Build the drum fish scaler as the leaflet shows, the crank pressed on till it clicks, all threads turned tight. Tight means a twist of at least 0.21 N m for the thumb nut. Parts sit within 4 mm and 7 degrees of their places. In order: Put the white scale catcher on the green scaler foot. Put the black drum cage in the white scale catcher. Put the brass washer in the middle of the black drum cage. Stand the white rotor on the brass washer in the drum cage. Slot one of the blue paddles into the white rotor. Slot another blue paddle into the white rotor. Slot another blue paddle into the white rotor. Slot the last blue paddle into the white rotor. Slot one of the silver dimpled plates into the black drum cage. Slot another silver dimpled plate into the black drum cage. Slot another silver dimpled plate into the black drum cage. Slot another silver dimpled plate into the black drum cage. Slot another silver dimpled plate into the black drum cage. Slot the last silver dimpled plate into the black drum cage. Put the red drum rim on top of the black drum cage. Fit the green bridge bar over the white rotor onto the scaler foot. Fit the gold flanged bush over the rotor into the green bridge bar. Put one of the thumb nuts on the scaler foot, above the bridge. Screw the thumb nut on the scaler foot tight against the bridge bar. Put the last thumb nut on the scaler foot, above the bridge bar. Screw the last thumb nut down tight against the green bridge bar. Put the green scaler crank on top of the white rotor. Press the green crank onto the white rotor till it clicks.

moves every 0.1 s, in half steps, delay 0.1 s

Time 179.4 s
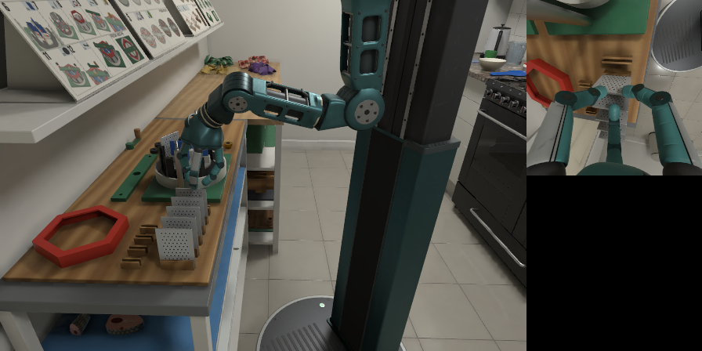C528 R464597429479598494584515447027t500478652i519511653m481511652e556552433

hold
hold
R500512500t500502500i497498500m502499500
R500526500t500505500i495497500m504498500
R500530500
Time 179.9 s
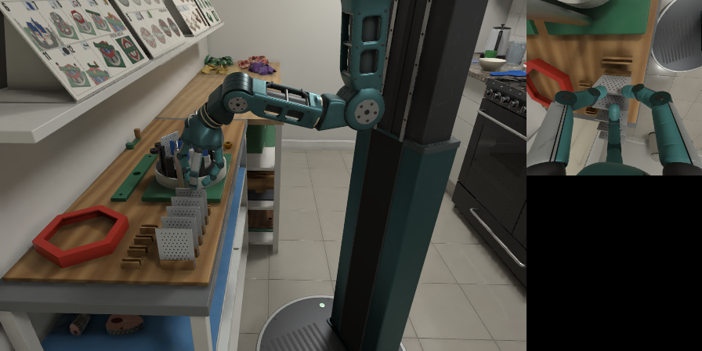C528 R464598429479598494583515447026t500479652i519511653m482511652e556552433

R500526500t500505500i495497499m504498500
R500516500t500505500i495497499m504498500
Rt500505500i495497500m504498500
Rt500505500m504498500
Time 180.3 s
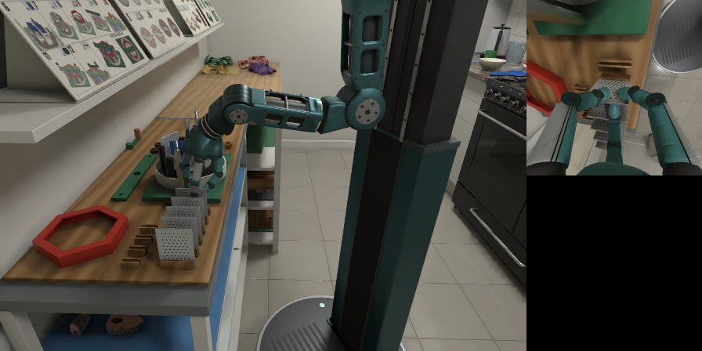C528 R464603429479598494583514447014t500485652i513507652m486508652e556552433

Rt500505500i496498500m504498500
Rt500505500i495497500m504498500
Rt500499500m500500499
Rt500499499i495497499m500500499
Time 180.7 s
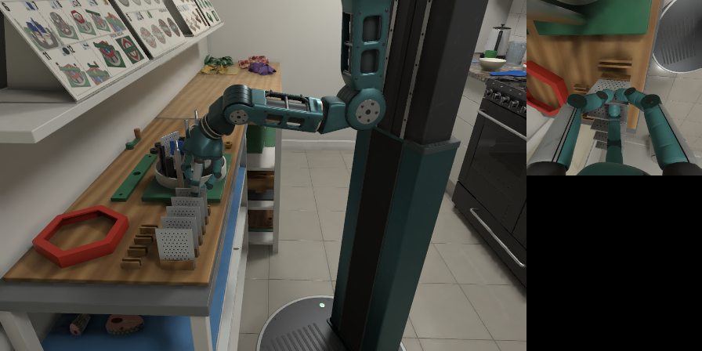C528 R464603429479598494583515447005t500490653i509505653m489507653e556552433

Rt500509495i490494493m512493493
R500500500t500517491i481489486m522487487
R500496500t500522488i475486479m528484480
R500480500
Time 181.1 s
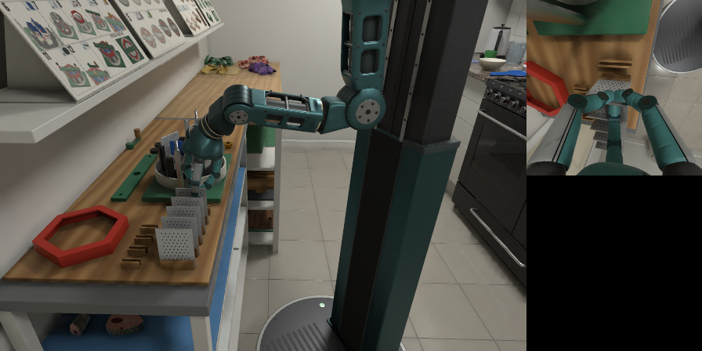C528 R464603429479598494583514447000t500493651i506503652m490506652e556552433

R500462500
R492454506498506500500
R480454516498514498500
R462452534500528498500
